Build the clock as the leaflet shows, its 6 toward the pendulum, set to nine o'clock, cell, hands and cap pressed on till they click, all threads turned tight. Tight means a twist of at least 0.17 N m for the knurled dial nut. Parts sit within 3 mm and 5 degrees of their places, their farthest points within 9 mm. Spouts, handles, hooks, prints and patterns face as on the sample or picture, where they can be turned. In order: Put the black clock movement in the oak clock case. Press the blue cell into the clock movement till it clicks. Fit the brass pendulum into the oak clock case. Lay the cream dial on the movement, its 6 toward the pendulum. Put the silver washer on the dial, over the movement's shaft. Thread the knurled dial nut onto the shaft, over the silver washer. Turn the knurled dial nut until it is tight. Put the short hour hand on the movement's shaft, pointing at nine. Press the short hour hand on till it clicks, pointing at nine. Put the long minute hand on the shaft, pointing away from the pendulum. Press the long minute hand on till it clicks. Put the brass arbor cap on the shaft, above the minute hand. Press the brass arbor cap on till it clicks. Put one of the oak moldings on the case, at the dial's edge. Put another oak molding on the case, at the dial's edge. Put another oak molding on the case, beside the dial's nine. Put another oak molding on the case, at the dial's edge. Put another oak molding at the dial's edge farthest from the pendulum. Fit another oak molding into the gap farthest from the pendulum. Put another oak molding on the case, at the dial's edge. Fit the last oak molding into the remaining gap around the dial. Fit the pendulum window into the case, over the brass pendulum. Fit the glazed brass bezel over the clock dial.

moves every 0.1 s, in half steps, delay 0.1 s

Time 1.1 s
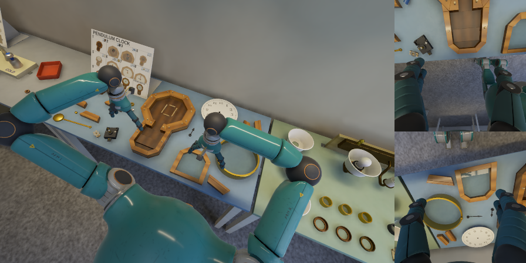C555 R523672336500600500413500550126t500425646i512574647m488574647e589625303 L436664372500600499586500450126t500575645i512426647m488426647e381613322

hold
R500492500e498518510 L500492500
R498478498e495532517 L500478498e493490503
R498468500502500500500e491530519 L500468498502500498500e491480507
R500470500e489526514 L500470500e490478508
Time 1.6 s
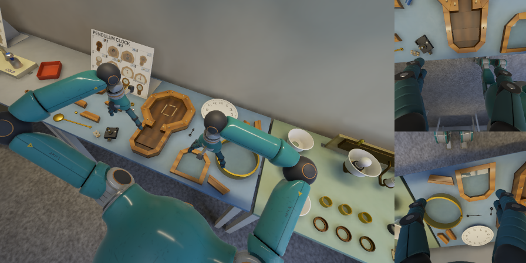C555 R523668336500600501413499550126t500425646i512574647m488574647e588630306 L436659372500600500586500450126t500575645i512426647m488426647e380610323

R500486500e488532512 L500484502498500502500e496484511
R502502502498500500500e492532511 L500500502e502496511
R502504502 L502504502
hold
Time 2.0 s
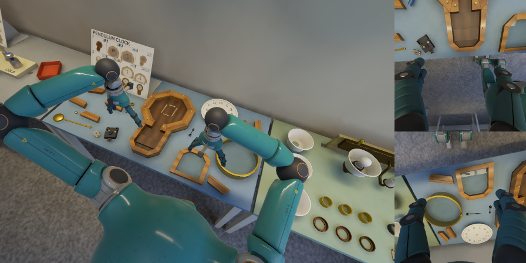C555 R523666336500600501413500550126t500425646i512574647m488574647e586635307 L436658372500600499586500450126t500575645i512426647m488426647e380608325

R498496498500500500500
hold
L500500500
L502506500500494500500e498506502
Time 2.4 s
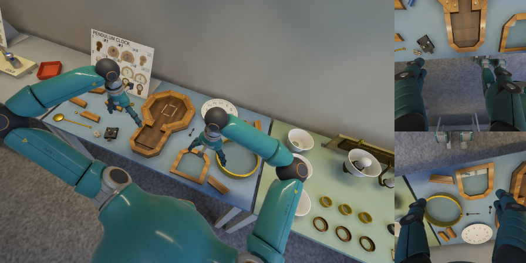C555 R523666336500600500413500550126t500425646i512574647m488574647e586635308 L436658372500600499586500450126t500575645i512426647m488426647e380609325

L508516499500486500500e496514511
L514526500498480500500e494524523
L520534501498472500500e495530532
L527540499498466500500e497536538
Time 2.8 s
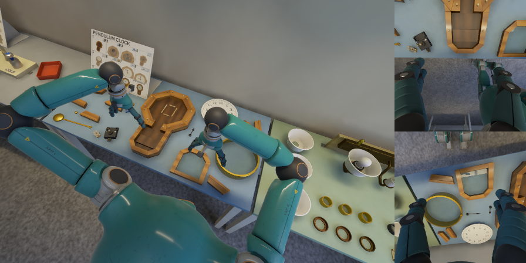C555 R523666336500600501413500550126t500425646i512574647m488574647e586635308 L438662372500600498592499460126t500575645i512426647m488426647e379612328

L533542496500466500500e501538541
L538540494502466500500e507536544
R500500500 L539536495502466500500e511532544
L538530494502470500500e513526541
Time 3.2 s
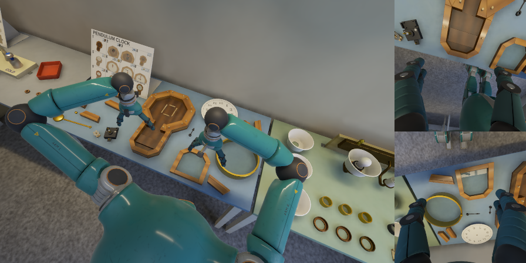C555 R523666336500600501413500550126t500425646i512574647m488574647e586635308 L447672371500600499599500488126t500575645i512426647m488426647e380621339

L534526494502476500500e515522533
L525518494502484500500
L513510496500492500500
hold
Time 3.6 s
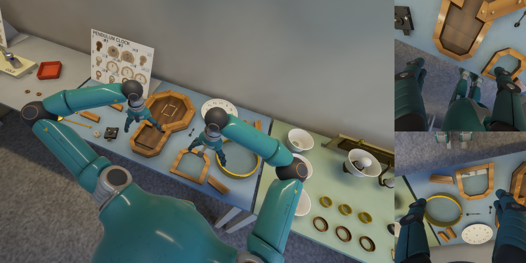C555 R523666336500600501413500550126t500425646i512574647m488574647e586635308 L452676370500600500600500501126t500575645i512426647m488426647e383625345

L502500498500498500500
hold
hold
R514502492500496500500t500504500i500496500m500496500e517488487 L491504505500488500500t500496500i500504500m500504500
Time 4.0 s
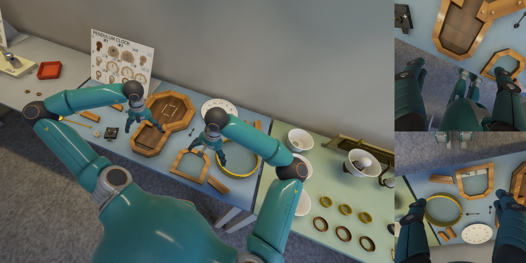C555 R523666336500600501413500550126t500425646i512574647m488574647e586635308 L453676370500600500600500502126t500575645i512426647m488426647e383625345

R532504479500490500500t500512500i500488500m500488500e538478470 L480510509500470498500t500488500i500512500m500512500
R555506463500482500500e560466447 L467516513500450498500t500488500i500512500m500512500
R576508450500474500500t500510499i500490499m500490499e576460424 L457522515500432500500t500490500i500511500m500511500e482482462
R591508441500470500500t500507499i500490499m500490499e586462403 L450526520500420500500t500493500i500511500m500511500
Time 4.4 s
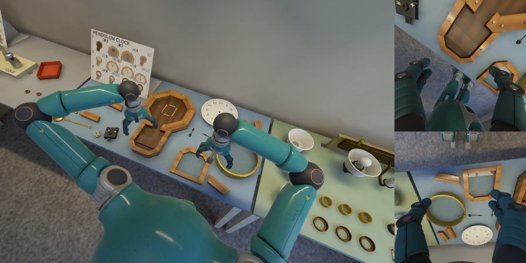C555 R534667328500600501408500538107t500437646i512561647m488561647e599629297 L446679373500600500593500537106t500562646i512439647m488439647e380621338

R598512436498468500500t500506500i500489500m500489500e582492401 L447528523500414500500t500494500i500511500m500511500
R601512434498466500500t500506500i500495500m500495500e579512396 L443530525500412500500t500495500i500511500m500511500
R601512434498466500500t500506500i500494500m500494500 L445528523500412500500t500494500i500510500m500510500
R601510432498466500500t500507500 L445528523500412500500t500493500i500504500m500504500
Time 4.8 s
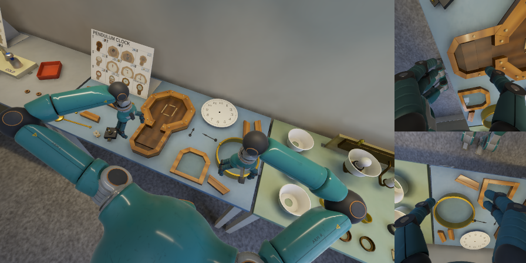C555 R556670314500600500401500514090t500445645i512552647m488552647e616630273 L434686378501600500550500586086t500556646i512452647m488452647e377618330

R603510433500466500500t500500501i500496500m500496500 L445528523500412500500t500492500i500504500m500504500
R601512434500466500500t500512501i500487500m500487500 L445530523500412500500i500500499m500500499
R601512434498466500500t500502500i500499500m500499500e519496357 L445528523502412500500t500495500i500508500m500508500
R603512433498466500500i500501500m500501500 L443528523500410502500t500500499i500502500m500502500
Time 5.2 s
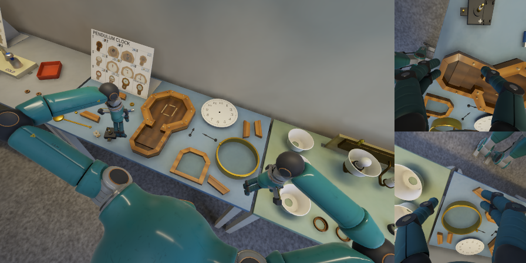C555 R575672301499600500400499492075t500452646i512544647m488544647e623633251 L424691382501600500494500600076t500548646i512455647m488455647e377614327

R601512434500466498500t500498499i500505500m500505500 L443530523500410500500t500497499
R594512439500468498500 L447532523500412500500t500489499i500507499m500507499e502500502
R583508445500472498500 L447528523500412500500t500498500i500499500m500499500e499502504
R562506460498480500500 L445530523500412500500e503500507
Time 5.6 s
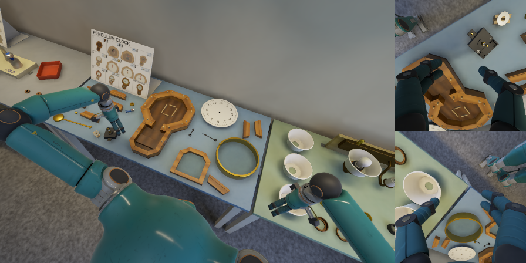C555 R597675287500600500405500468079t500451646i512548647m488548647e621628220 L411698387501600500432501574064t500542645i512460646m488460646e378612326

R539504474498486500500 L445530523500414500500e505500509
R520502487500492498500 L450528522500418500500e504504511
L454524520500426500500e502506511
L467524513500448500500i500499500m500499500
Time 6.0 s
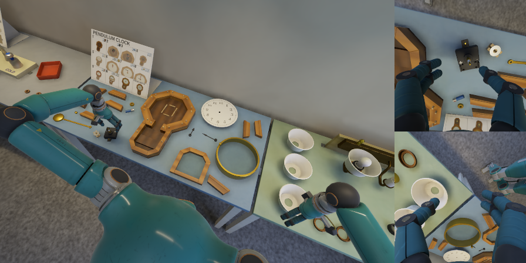C555 R604676282500600500409500460079t500451645i512548647m488548647e616624209 L399705393501600500401501513071t500545645i512457647m488457647e379613329

L483524507500470502500
L493516503502486502500
hold
hold
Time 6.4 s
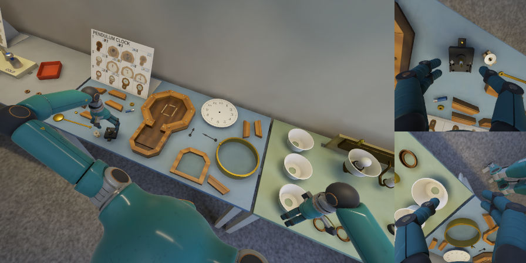C555 R604675282500600500408500460079t500451645i512548647m488548647e616624209 L396708393500600500400500498071t500545645i512457647m488457647e379614330

hold
L500512500t500503500i500497500m500497500
L500524500498502500500
L500534500i500497500m500497500
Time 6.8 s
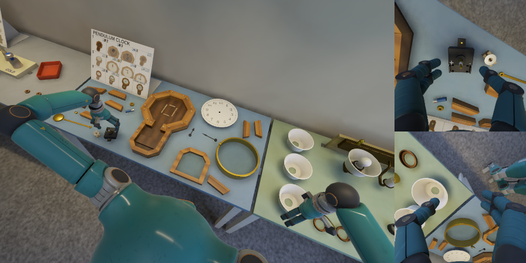C555 R604675282500600500408500460079t500451645i512548647m488548647e616624209 L396710393500600500400500498074t500546645i512455647m488455647e379614330

L498538500
L500536500
L500530500
L500524500
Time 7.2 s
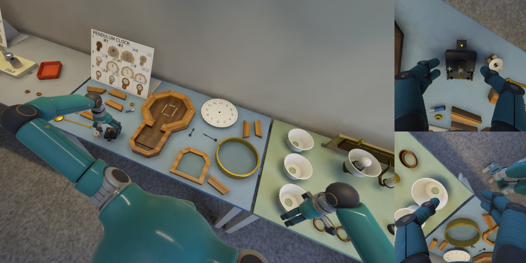C555 R604675282500600500408500460079t500451645i512548647m488548647e616624209 L396718393500600500400500499077t500548645i512453647m488453647e379618334

L500518500t500495500i500504500m500504500
L500510500i500505500m500505500
L500506500t500495500
Lt500495500i500505500m500505500
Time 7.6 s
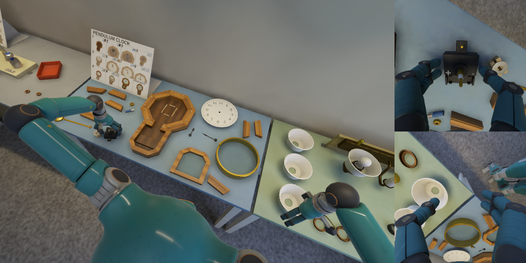C555 R604675282500600500408500460079t500451645i512548647m488548647e616624209 L396721393500600500400500499070t500544645i512457647m488457647e379619335

Lt500495500i500505500m500505500
Lt500495500i500505500m500505500
Lt500495500i500505500m500505500
Lt500500501i500505500m500505500
Lt500497500i500502500m500502500
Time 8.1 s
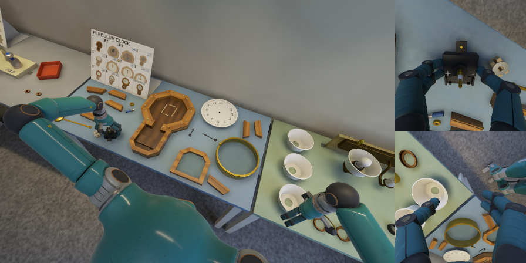C555 R604675282500600500408500460079t500451645i512548647m488548647e616624209 L396721393500600500400500499060t500539646i512462647m488462647e379619335

L500496500t500491498i500505499m500505499
L500486500t500485497i500508499m500508499
L500470500t500485497i500510498m500509498
L502448500t500485497i500512498m500512498
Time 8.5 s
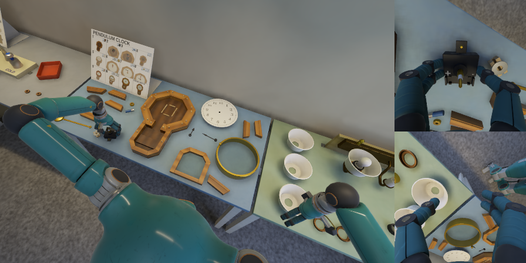C555 R604675282500600500408500460079t500451645i512548647m488548647e616624209 L396719393500600499400500499058t500537645i512463647m488463647e379618334

L508434503500502500500
L539444523500506500500
L571462545500512500500
R500502502 L592482556500514500500
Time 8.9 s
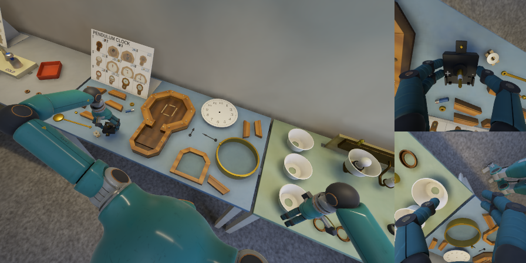C555 R604675282500600500408500460079t500451645i512548647m488548647e616624209 L402707397500600500400500502057t500537645i512463647m488463647e380618335

L599494560500514500500
L604500558500514500500
L601500560500516500500
L601500560502516500500e551574578
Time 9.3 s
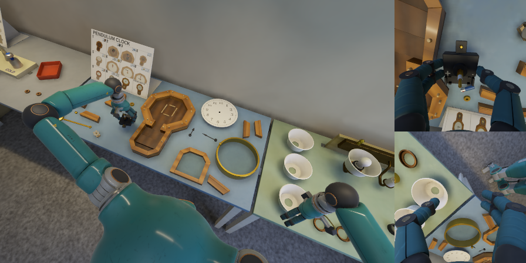C555 R604676282500600500408500460079t500451645i512548647m488548647e616624209 L423706410500600499401500513057t500537645i512463647m488463647e385635351

L603500560502516498500
L604498558502514498500
L602500556500514500500
L600498558500516500500
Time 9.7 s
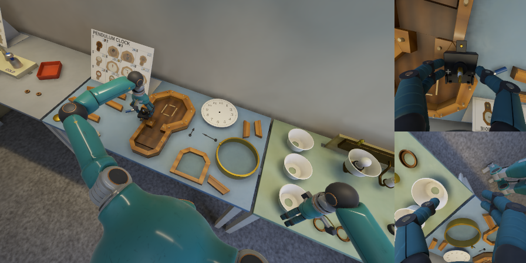C555 R604676282500600500408500460079t500451645i512548647m488548647e616624209 L445706423501600500403501525057t500537645i512463647m488463647e401648367

L598500557500516500500
L594500555502514500500
L581500547502512500500
L553508532502508500500
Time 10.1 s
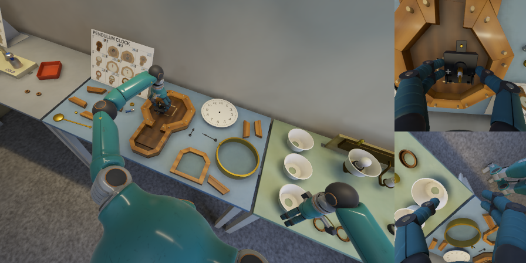C555 R604676282500600500408500460079t500451645i512548647m488548647e616624209 L464706434501600499406501535057t500537645i512463647m488463647e419652375

L528518517502504500500
L509514508502502500500
hold
L500500500
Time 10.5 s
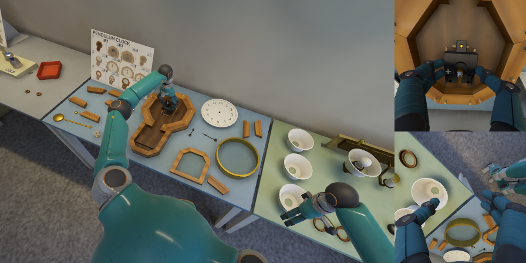C555 R604676282500600500408500460079t500451645i512548647m488548647e616624209 L472708439500600500408500539057t500537645i512463647m488463647e430654377

hold
L500502498
L500514500504500501500
L500526500510502504500
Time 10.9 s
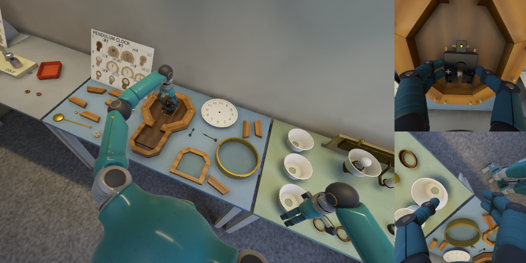C555 R604676282500600500408500460079t500451645i512548647m488548647e616624209 L472709439500600501408500539057t500537645i512463647m488463647e430654377

L500532500511502504500
L500530502510500504500
L500522500
L502514498502500500500
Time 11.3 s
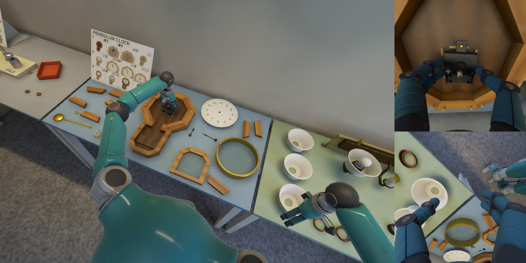C555 R604676282500600500408500460079t500451645i512548647m488548647e616624209 L472716439497600507408495539057t500537645i512463647m488463647e427657377

L503508496
L501506494498500500500
L501508496492500497500
L500508500489500496500
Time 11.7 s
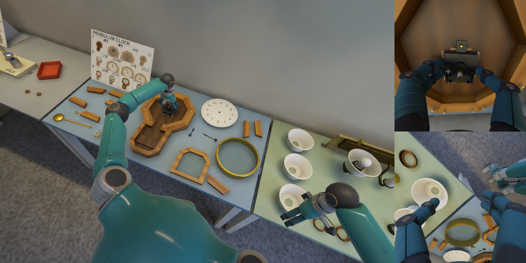C555 R604676282500600500408500460079t500451645i512548647m488548647e616624209 L472717438498600507408495539057t500537645i512463646m488463647e427658376

L500508502489500496500
L500510502492500497500
L500508500
hold
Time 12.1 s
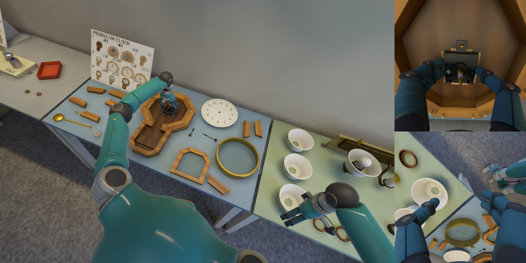C555 R604676282500600500408500460079t500451645i512548647m488548647e616624209 L472718439501600500408501539058t500538645i512463646m488463646e430658377

hold
L500504500t500493499i500505499m500505499
L500502500t500499500i500500501m500500501
Lt500501500i500499500m500499500
Lt500503500i500497500m500497500
Lt500504500i500497500m500496500
L500500500t500506500i500494500m500494500
L500498500
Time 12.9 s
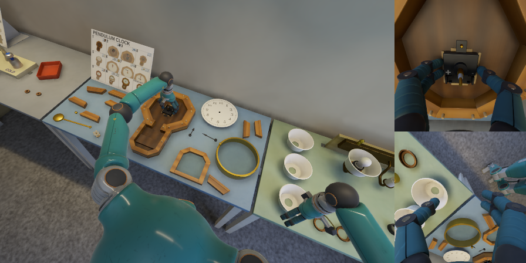C555 R604676282500600500408500460079t500451645i512548647m488548647e616624209 L472718439500600500408500539065t500542645i512460646m488460647e430659377

L500494500
L500484500
L500474500
L500456500
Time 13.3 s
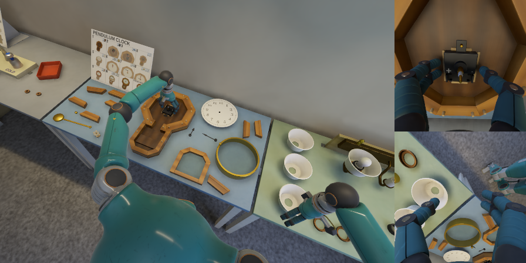C555 R604676282500600500408500460079t500451645i512548647m488548647e616624209 L472715439500600500408500539072t500545645i512456646m488456647e430657377

L500440500
L498434500
L500436500
L500450500
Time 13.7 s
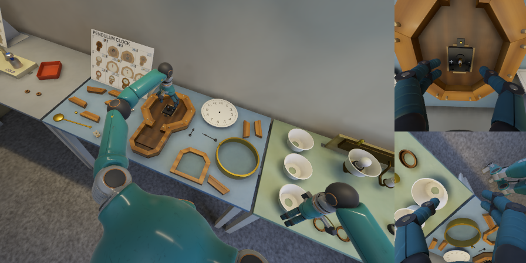C555 R604676282500600500408500460079t500451645i512548647m488548647e616624209 L472703439500600500408500539072t500545645i512456646m488456647e430653377

L500468500
L498484500
hold
hold
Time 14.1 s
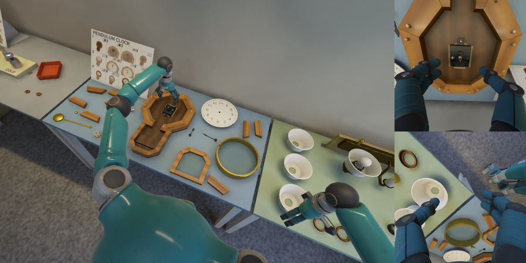C555 R604676282500600500408500460079t500451645i512548647m488548647e616624209 L472697439500600500408500539072t500545645i512456646m488456647e430649377

hold
B503501503
B511505512
B522510526
B533515539
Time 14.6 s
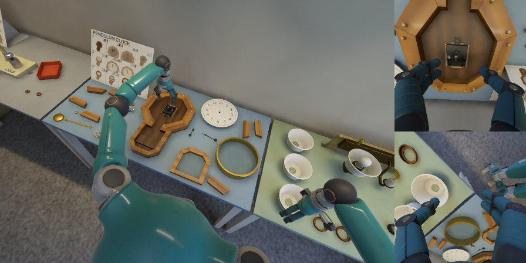C555 R603675291500600501410501456079t500451645i512548647m488548647e618624219 L465696442500600501407500536072t500545645i512456646m488456647e426649380

B543520550
B550524558
B554526563
B556528566
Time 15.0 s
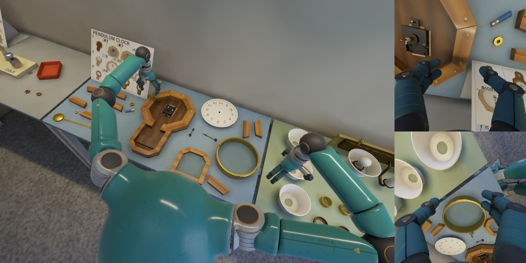C555 R597676328500600500417500444079t500451645i512548647m488548647e622624252 L439697458500600500402500522072t500545645i512456646m488456647e412649389

B556528566
B552526563
B547523557
B540519547
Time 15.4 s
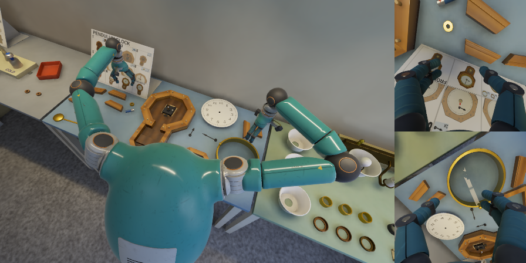C555 R580676376500600500430500429079t500451645i512548647m488548647e620624306 L400698472500600500400500502072t500545645i512456646m488456647e387649398

B530514535
L503496496 B520509524
B508504511
hold
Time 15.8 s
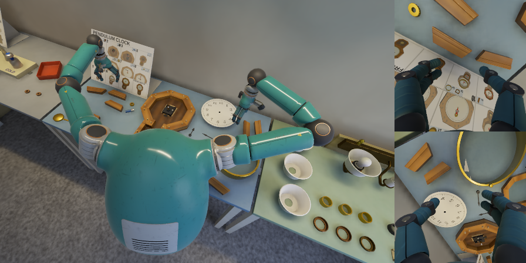C555 R568676398501600500437500422079t500451645i512548647m488548647e613624338 L379698476501600500400501492072t500545645i512456646m488456647e371649402

hold
hold
hold
hold
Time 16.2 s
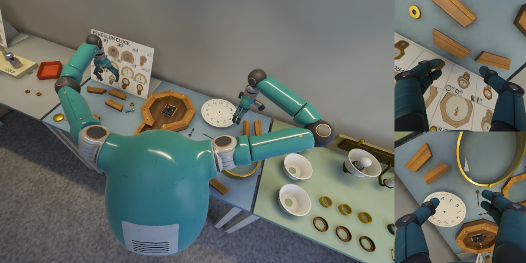C555 R569676397500600500437500422079t500451645i512548647m488548647e613624338 L380697475500600500400500492072t500545645i512456646m488456647e371649402

hold
hold
L510504490500510500500t500492500i500508500m500508500
L520510477500524500500t500488500i500512500m500512500
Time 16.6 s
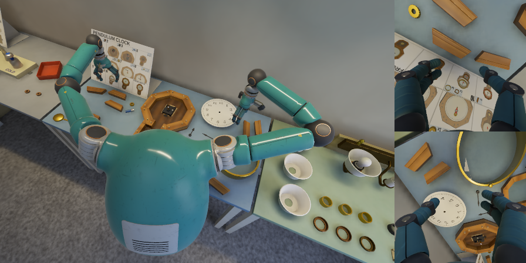C555 R569676397500600500437500422079t500451645i512548647m488548647e613624338 L381697474500600500400500495070t500544645i512457647m488457647e370649401

L533516459500540500500t500488500i500512500m500512500
L548522443500556500500t500488500i500512500m500512500
L563528428500574500500t500488500i500512500m500512500
L573532417498584500500t500496499i500503499m500503499
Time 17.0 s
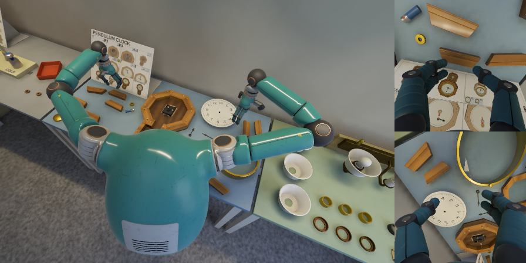C555 R569676397500600500437500422079t500451645i512548647m488548647e613624338 L389701465500600501404499528044t500531645i512470647m488470647e364651396

L576534414498588500500t500486496i500511497m500511497
L576534414498588500500t500498500i500502500m500502500
L566530422498578500500t500487497i500510498m500511498
L556526437498564500500t500503502i500499501m500500501
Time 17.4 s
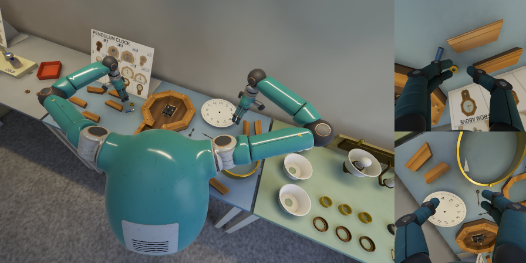C555 R569676397500600500437500422079t500451645i512548647m488548647e613624338 L407709444499600500447499585025t500520644i512479645m488479646e357653389

L540518454498546500500t500494499i500505499m500505499
L525512470498530500500t500506503i500497502m500496502
L513506486500514500500t500504501m500497501
L505502497500504498500
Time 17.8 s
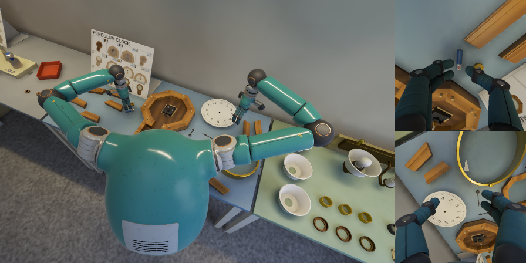C555 R569676397500600500437500422079t500451645i512548647m488548647e613624338 L413712437499600500469500595025t500521645i512479646m488479646e357655388

hold
hold
L496514499
L496528499
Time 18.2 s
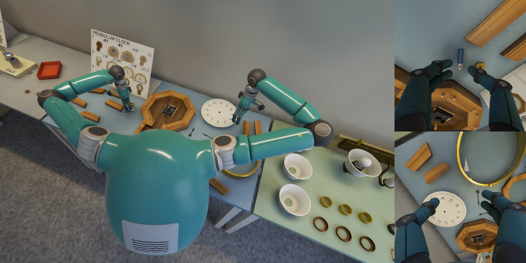C555 R569676397500600500437500422079t500451645i512548647m488548647e613624338 L413712437500600500470500595028t500523645i512478647m488478646e357655388

L496530499
L498526500
L498526500
L500522500
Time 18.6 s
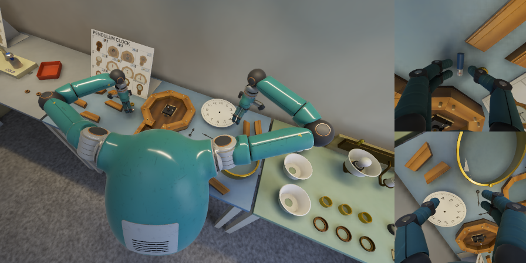C555 R569676397500600500437500422079t500451645i512548647m488548647e613624338 L412719437500600500469500595028t500523645i512478647m488478646e356658387

L500520500500500502500
L500518500
L500510500
hold
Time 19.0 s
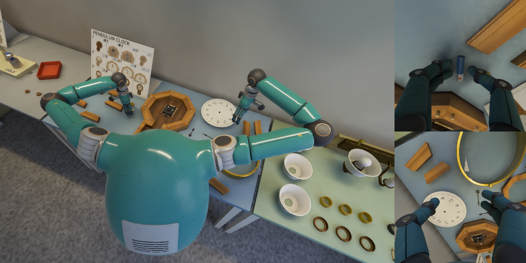C555 R569676397500600500437500422079t500451645i512548647m488548647e613624338 L412723437499600500470500595028t500523645i512478647m488478646e357659388

L500502500
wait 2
L500500500
L500498500t500497500i500504500m500504500
Lt500496500i500505500
Li500505500m500504500
Lt500496500i500505500m500504500
Lt500496500i500505500m500504500
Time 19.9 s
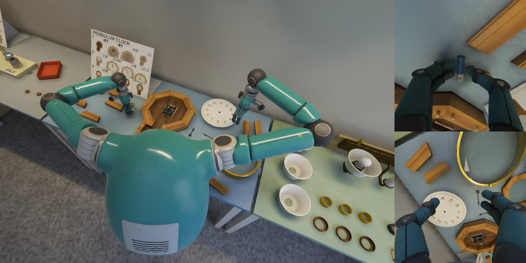C555 R569676397500600500437500422079t500451645i512548647m488548647e613624338 L412722436499600500469500595020t500519645i512483647m488482646e357659388

Lt500496500i500505500m500504500
Lt500496500i500505500m500504500
Lt500496500i500505500m500504500
Lt500501500i500501499m500505500
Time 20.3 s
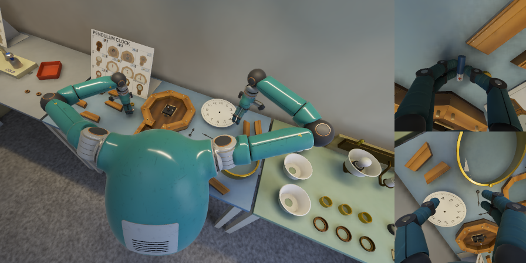C555 R569676397500600500437500422079t500451645i512548647m488548647e613624338 L412722436500600500469500595011t500515645i512488647m488486647e357659388

Lt500499500i500502499m500501500
L500494500t500495498i500504498m500502499
L500488500t500491497i500506498m500503498
L500484500t500491497i500506498m500505498
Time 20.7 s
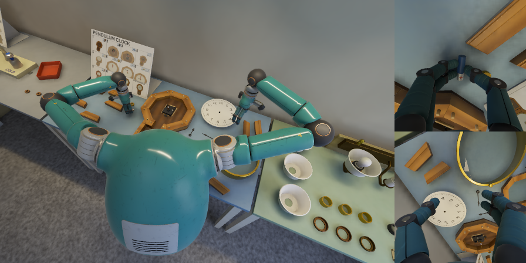C555 R569676397500600500437500422079t500451645i512548647m488548647e613624338 L412721437500600500469500595008t500514645i512490646m488488646e357659388

L500480500t500497499i500503499m500503499
L500466500t500499500i500502500m500502500
L504452501t500502503i500500502m500500502
L526438504496508501500t500500503i500501502m500502502
